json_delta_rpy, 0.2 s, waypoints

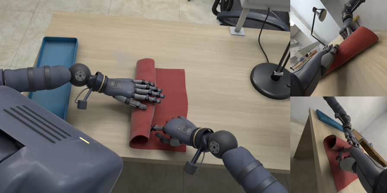R 462 -33 -1, 5 25 -97, 18 95 26, 0, tips 33 78 94, 29 110 122, 5 40 64, -10 38 58, -22 37 55. L 519 117 -9, 20 -42 -88, -40 79 -47, 29, tips 55 -104 74, 27 -143 97, 4 -153 101, -18 -145 97, -40 -122 85. Camera 30 -152 821, 53 26 -81, 52 -85 7

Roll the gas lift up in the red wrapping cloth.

{"right": {"position": {"x": 6.3, "y": -43.0, "z": 7.5}, "rotation": {"roll": 0.0, "pitch": 0.2, "yaw": 0.3}, "thumb": {"thumb_x": 0.7, "thumb_y": 0.8, "thumb_z": -0.1}, "index": {"index_x": 0.6, "index_y": 2.9, "index_z": -1.3}, "middle": {"middle_x": 0.0, "middle_y": -0.4, "middle_z": 0.0}, "ring": {"ring_x": 0.0, "ring_y": 0.1, "ring_z": -0.1}, "little": {"little_x": 0.2, "little_y": 0.0, "little_z": -0.1}}, "left": {"position": {"x": 12.4, "y": -24.0, "z": -8.4}, "rotation": {"roll": 1.1, "pitch": -0.2, "yaw": 0.3}, "grip": 0.33, "thumb": {"thumb_x": -0.5, "thumb_y": 3.1, "thumb_z": 5.2}, "index": {"index_x": -0.1, "index_y": 0.0, "index_z": 0.1}, "middle": {"middle_x": 0.0, "middle_y": -0.8, "middle_z": -0.3}, "ring": {"ring_x": 0.2, "ring_y": 0.6, "ring_z": 0.8}, "little": {"little_x": -0.2, "little_y": -0.4, "little_z": 0.7}}}
